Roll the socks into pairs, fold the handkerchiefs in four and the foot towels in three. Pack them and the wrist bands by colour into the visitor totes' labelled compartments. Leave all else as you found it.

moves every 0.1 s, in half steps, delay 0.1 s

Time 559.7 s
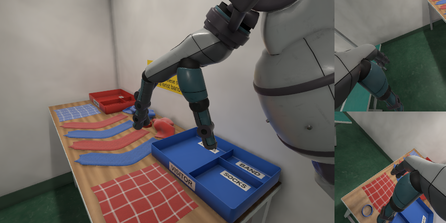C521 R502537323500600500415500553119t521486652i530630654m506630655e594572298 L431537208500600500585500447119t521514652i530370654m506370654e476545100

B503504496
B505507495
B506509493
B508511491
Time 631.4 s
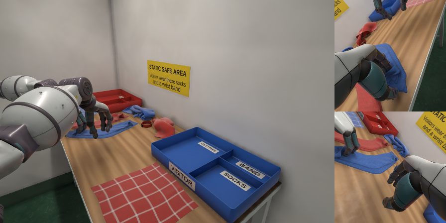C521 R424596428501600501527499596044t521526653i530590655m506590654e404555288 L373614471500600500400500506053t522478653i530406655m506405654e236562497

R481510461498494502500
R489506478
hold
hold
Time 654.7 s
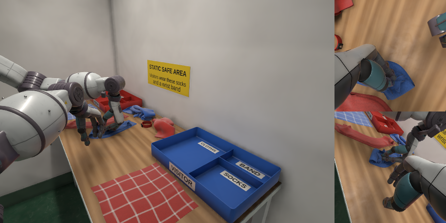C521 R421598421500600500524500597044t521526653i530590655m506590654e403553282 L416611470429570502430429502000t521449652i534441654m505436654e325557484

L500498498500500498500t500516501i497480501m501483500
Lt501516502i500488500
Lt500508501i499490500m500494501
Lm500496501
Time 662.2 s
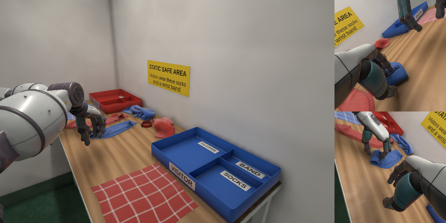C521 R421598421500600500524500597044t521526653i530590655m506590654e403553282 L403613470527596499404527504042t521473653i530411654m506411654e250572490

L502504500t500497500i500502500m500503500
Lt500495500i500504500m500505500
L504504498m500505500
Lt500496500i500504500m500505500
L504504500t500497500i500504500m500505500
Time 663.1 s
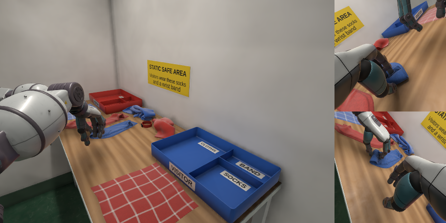C521 R421598421500600500524500597044t521526653i530590655m506590654e404553282 L404613470528596499404528504024t521465653i530420654m506422655e252572490

Lt500496500i500504500m500505500
L502504500t500496500i500504500m500505500
L504504500t500496500i500505500m500505500
Lt500496500i500505500m500506499
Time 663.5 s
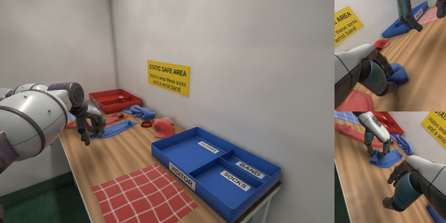C521 R421598421500600500524500597044t521526653i530590655m506590654e404553282 L405613470528596499404528504016t521461653i530424655m506426655e252572490

L502506500t500495500i500505500m500506499
L502506500t500495500i500506500m500501500
L502506498t500494500i500506500
Lt500493499i500507499
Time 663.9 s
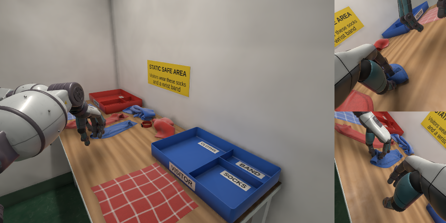C521 R420598421500600500524500597044t521526653i530590655m506590654e403553282 L406613469528596499404528504011t521459654i530428656m506428655e253572490

L500506500t500497499i500505499m500502499
Lt501485496i499511496m500506498
Lt503474491i499518493m501510496
Lt504466486i499524490m501512495
Lt504467486
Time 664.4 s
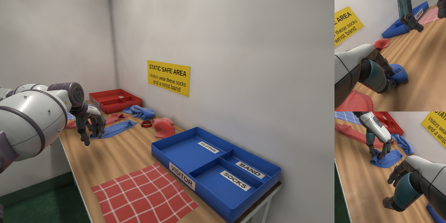C521 R421598421500600500524500597044t521526653i530590655m506590654e403553282 L406613469528596499404528504005t521455653i531430655m506430654e253572490

hold
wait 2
L502502500499498506500m500512495
L506498499499496510500
L510494499500496516500
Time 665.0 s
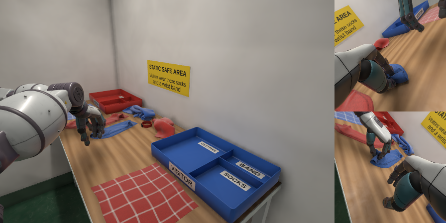C521 R420598421500600500524500597044t521526653i530590655m506590654e403553282 L406613469525597499403525502004t521455653i531431655m505430655e255573489

L512490501500496518500
L516486502500496520500i498524490
L514486500499496522500t504467486
L514484500499496522500
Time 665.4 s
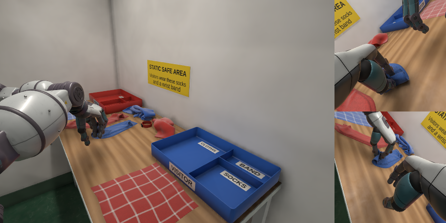C521 R421597421500600500524500597044t521526653i530590655m506590654e404553282 L408611470512599500401512499004t521456653i531431656m505431655e264572491

L516484500499496522500t504466486
L516486500500496520500
L516486502500496520500m501511495
L514490502500494520500
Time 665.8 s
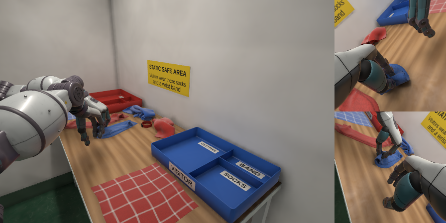C521 R421598421500600500524500597044t521526653i530590655m506590654e404553282 L411608470497600499400497496004t521456654i531432655m505431654e275571492

L516492502498494520500
L516496502498492520500
L516494502498492520500i498523490
L516494502498492520500
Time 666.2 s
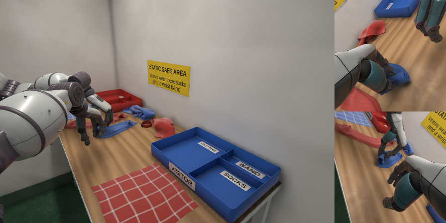C521 R421598421500600500524500597044t521526653i530590655m506590654e404553282 L413606470483599497402483491004t520456654i529432655m505432654e286569492

L516496504498492520500
L516496504498492520500
L516496502498492520500
L516496502498492520500
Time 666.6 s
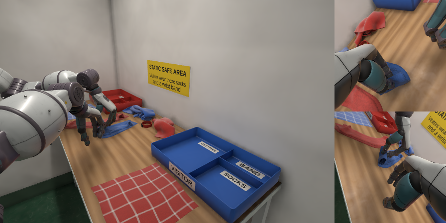C521 R421598421500600500524500597044t521526653i530590655m506590654e404553282 L416605471470595493406469486004t519456654i525432655m505432654e297567491

L516496502500492520500
L516498502500492518500
L516498504498490518500
L513502506496490518500
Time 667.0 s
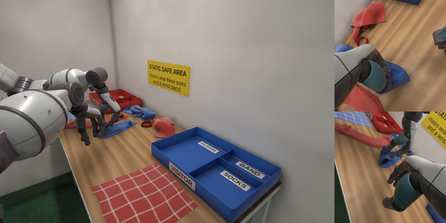C521 R421598421500600500524500597044t521526653i530590655m506590654e404553282 L418605471458590490412456480004t519456654i525432655m505432654e307564489

L513504506496490518500
L514510504496490518500
L515510506496490518500
L515512506494490517500
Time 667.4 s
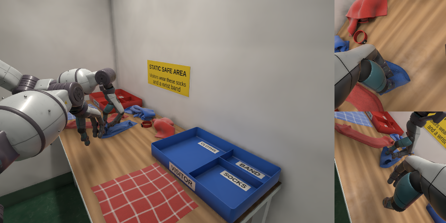C521 R421598421500600500524500597044t521526653i530590655m506590654e404553282 L421606472447583483420445476004t519456654i525433655m505433654e316562486

L515510508494490517500
L513512506496490518500
L513512506496490518500e538472501
L511512505496492516500e535468508
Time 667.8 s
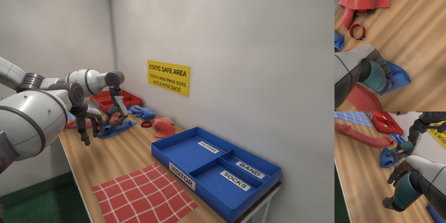C521 R421598421500600500524500597044t521526653i530590655m506590654e404553282 L423608472439575475430434473003t518456654i525433655m505433654e325558484

L511508507497492512500e529470508
L507508505497494510500e522478503
L505504505497494506500e515482506
L502504500498496504500
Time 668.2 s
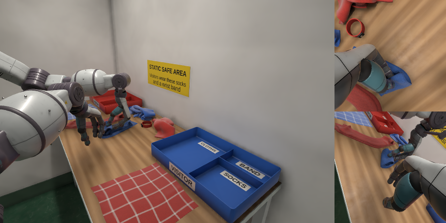C521 R421598421500600500524500597044t521526653i530590655m506590654e403553282 L425609473434569470437428472003t518456654i525433655m505433654e330552485

hold
hold
hold
L500502502500496500500e499496506
L502502504500494502500e501490512
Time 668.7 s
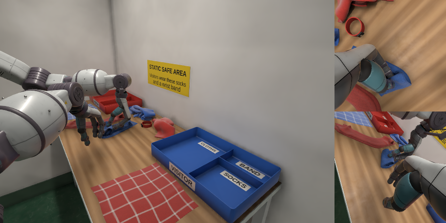C521 R421598421500600500524500597044t521526653i530590655m506590654e403553282 L425609473434569469437427472003t518456654i525433655m505433654e330552486

L501502508500490502500e500488514
L499502508500488502500t507465486e499490512
L501500510500486502500
L501502508498486502500
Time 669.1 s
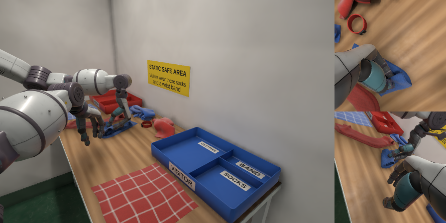C521 R421597421500600500524500597044t521526653i530590655m506590654e404553282 L425610475436568465440427467003t518456654i525433655m505433654e330550488

L501504506498486504500m501510495
L501504508500486504500
L501502510500486502500
L499504510500486502500
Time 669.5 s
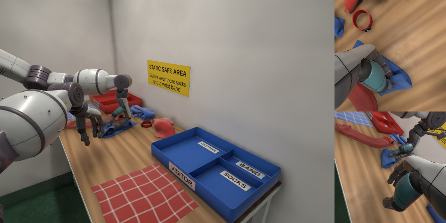C521 R421598421500600500524500597044t521526653i530590655m506590654e403553282 L426610476438566457446425462003t518456654i525433655m505433654e330550488

L499502508500488502500
L501502506500488502500
L502502504498490502500
L500502502
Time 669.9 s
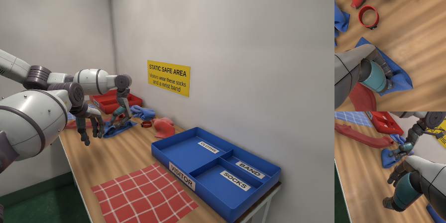C521 R421598421500600500524500597044t521526653i530590655m506590654e403553282 L426611477442565452450424458003t518456654i525433655m505433654e330550488

L500500502500498502500
hold
hold
hold
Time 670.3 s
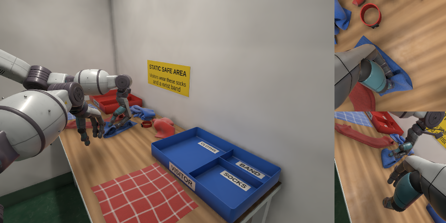C521 R421598421500600500524500597044t521526653i530590655m506590654e403553282 L426611478442564450451423458003t518456654i525433655m505433654e330550487

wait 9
Lt506473490i504517493m501505497
L500498500500498500500t504492496i504502497m501495499
Lt503506499i503489499m501488500
L500496500t502509500i501487500m501488501
Lt502510501i501487501m500490501
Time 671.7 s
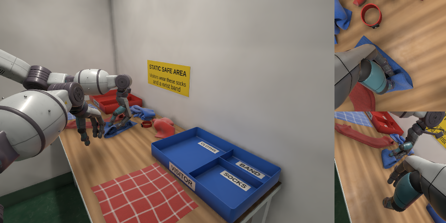C521 R421598421500600500524500597044t521526653i530590655m506590654e403553282 L426610478442564450452423457013t520459653i529426654m506425654e330550488

Li501494500m500492501
L502502500t500501500i500499500
Li500502500
hold
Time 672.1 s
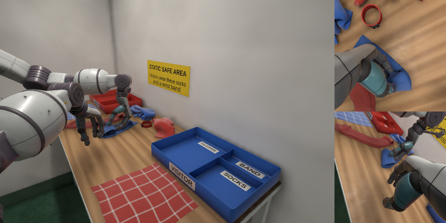C521 R420598421500600500524500597044t521526653i530590655m506590654e403553282 L426610478442565450452424457027t522466653i530418654m506420654e330550488

L500502500t500499500m500495502
hold
hold
L511492511t500504500i500496500m500491501
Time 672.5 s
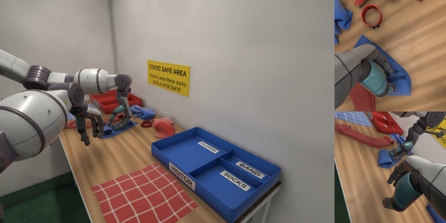C521 R420598421500600500524500597044t521526653i530590655m506590654e403553282 L426610478442565450452424457025t521465653i530419655m506419654e330550488

L522482521500500498500t500507500i500492500m500486501e520470515
L529472526502500496500t500510500i500490500m500482500e519458524
L525470525505500495500t500511500i500489500m500483499e511466524
L514470516510502487500t500509500i500492500m500495499e489488521
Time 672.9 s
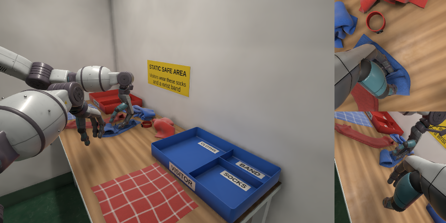C521 R421598421500600500524500597044t521526653i530590655m506590654e404553282 L430606482443566451451425456046t521473653i530410655m506403655e334544491

L502470504514502482500m500503500
L492474497517502480500m500506500
L489478493517502478500
L487480492519502478500
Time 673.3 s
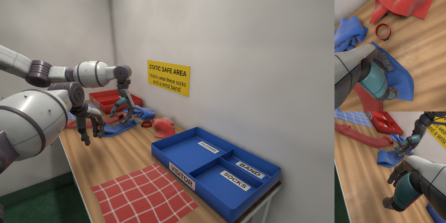C521 R420598421500600500524500597044t521526653i530590655m506590654e403553282 L431600483452578459441437450056t521480653i530404655m506403654e325546496

L487478492519500478500
L487478490519502478500
L487480490517502478500
L485482490517502478500
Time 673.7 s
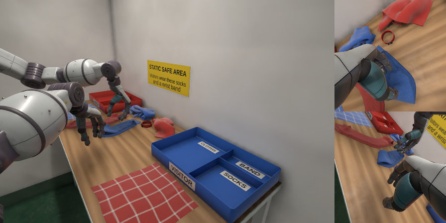C521 R421598421500600500524500597044t521526653i530590655m506590654e403553282 L429596482466590472431456443056t521480653i530404655m506403654e315549501

L483488488517502478500
L479496487519502478500e451524504
L478500485519502478500e448528500
L478504483517502478500
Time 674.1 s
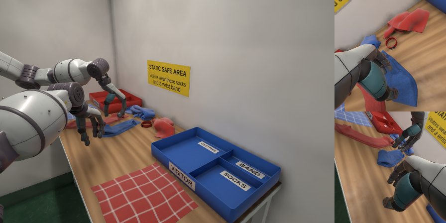C521 R421598421500600500524500597044t521526653i530590655m506590654e403553282 L426594480481597485425475439056t521480653i530404655m506403654e304553502

L478504483517502478500
L476506485519504478500
L476506483519504476500
L476506483517502476500
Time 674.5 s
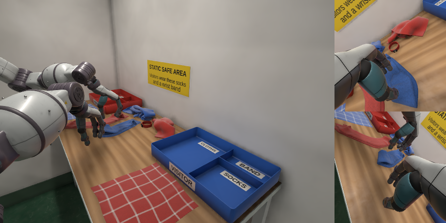C521 R421598421500600500524500597044t521526653i530590655m506590654e403553282 L422595477497600498421497439056t521480653i530404655m506403654e294557503

L476506483517502478500
L478506485517502480500
L481506488514502482500
L485508490512502485500e470506500
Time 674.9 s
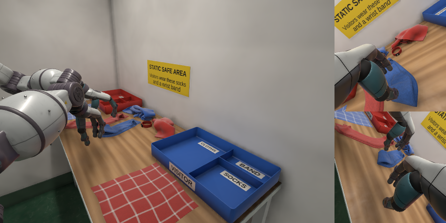C521 R421598421500600500524500597044t521526653i530590655m506590654e403553282 L418595474514599510421517441056t521480653i530404655m506403654e284561502

L489506493509502491500
L494502497505500495500
hold
L500502500
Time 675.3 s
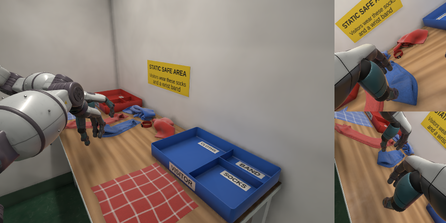C521 R421598421500600500524500597044t521526653i530590655m506590654e403553282 L416596473520597515422525443056t521480653i530404655m506403654e281561502

hold
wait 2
L504502502498504502500t500496500i500503500m500503500
L507506507497508506500t500497500i500502500m500501500
L511510511495510507500t501487498i500508499m500504499
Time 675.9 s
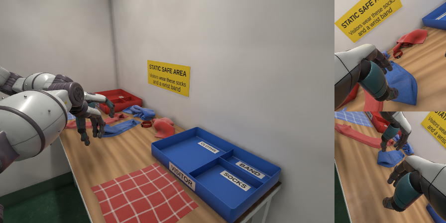C521 R421598421500600500524500597044t521526653i530590655m506590654e403553282 L417597474519597513420523444052t521478653i530406655m506405654e282560503

L511514511493512509500t500498500i500502500m500502500
L513514512493514511500t500495500i500504500m500502500
L513512512493516511500t499504501i500498501m500501501
L515516512493516511500i500499500
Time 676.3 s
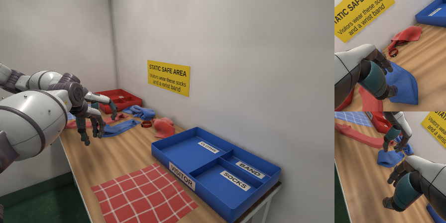C521 R421598421500600500524500597044t521526653i530590655m506590654e403553282 L419600476512599508414514452044t522473653i530410655m506408654e284557506

L515518512493514511500
L513522512493512509500
L513526512493510509500
L511530509495506509500
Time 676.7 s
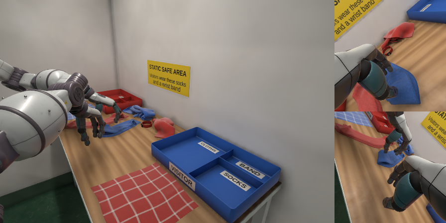C521 R421598421500600500524500597044t521526653i530590655m506590654e403553282 L422605478505600502409505459047t521475653i530409654m506408655e287554508

L509530507497504508500
L505530505497502506500
L505522505e508498501
L502512502
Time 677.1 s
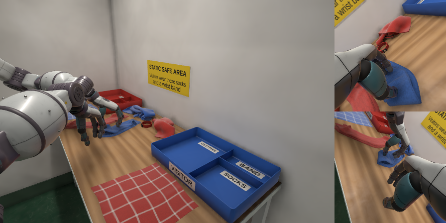C521 R421598421500600500524500597044t521526653i530590655m506590654e403553282 L423610479500600500408500461047t521476653i530409654m506408655e289554507

L500504500500500500500
L500500500
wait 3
L500502500
L500504500t500501500
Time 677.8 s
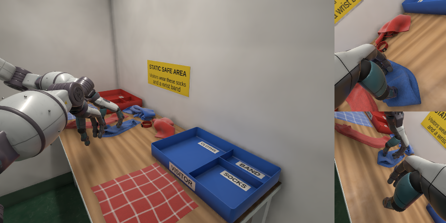C521 R421598421500600500524500597044t521526653i530590655m506590654e404553282 L423611479500600500408500461047t521476653i530409654m506408655e289554507

hold
L500502500
L500502500t501500499
L500504500
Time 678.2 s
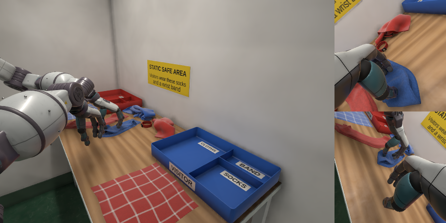C521 R421598421500600500524500597044t521526653i530590655m506590654e404553282 L423611479500600500408500461048t521476653i530409654m506408655e289554507

L500504500
hold
L500502500
Lt500499501
L500502500
hold
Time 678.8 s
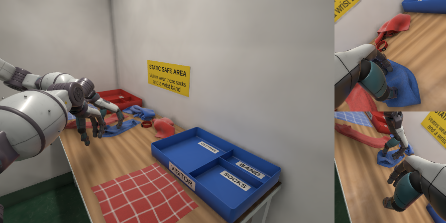C521 R421598421500600500524500597044t521526653i530590655m506590654e404553282 L423612479500600500408500461047t522476653i530409654m506408655e289554507

hold
Lt500499500m500501500
Lt500495500i500504500m500505500
L500502500m500505500
Lt500495500i500504500m500505500
Lt500495500i500504500m500505500
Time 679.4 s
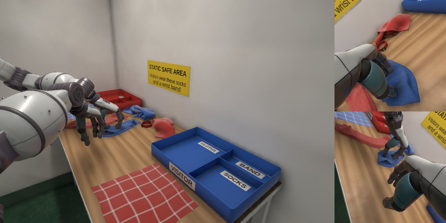C521 R421598421500600500524500597044t521526653i530590655m506590654e404553282 L423612479500600500408500461039t522472654i530412654m506413655e289554507

Lt500495500i500504500m500505500
L500502500t500495500i500504500m500506500
Lt500495500i500504500m500506500
Lt500495500i500505500m500506500
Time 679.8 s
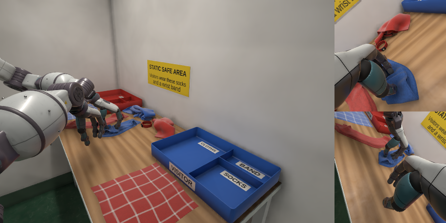C521 R421598421500600500524500597044t521526653i530590655m506590654e404553282 L423612479500600500408500461028t522467654i530417655m506420655e289554507

Lt500494500i500505500m500506500
Lt500494499i500505500m500506499
Lt500493499i500505500m500506499
Lt500494500i500505500m500506500
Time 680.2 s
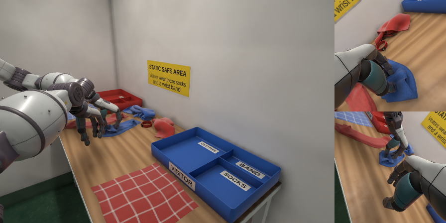C521 R421598421500600500524500597044t521526653i530590655m506590654e403553282 L423612479500600500408500461016t522462653i530423655m506427654e289554507

Lt500495500i500505500
Lt500495500i500505500m500505500
L502504500t500493500i500506500m500506500
Lt500493500i500506500m500506500
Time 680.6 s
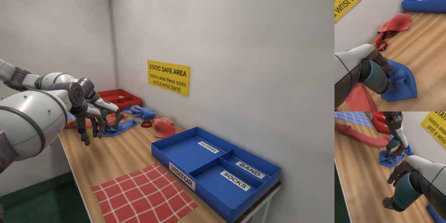C521 R421598421500600500524500597044t521526653i530590655m506590654e404553282 L423612479500600500408500461006t522458654i530429655m506433655e289554507

L500502500t500492499i500506500m500506499
Lt500497499i500507500m500506499
Li500508499
Lt500485496i499508497m500505497
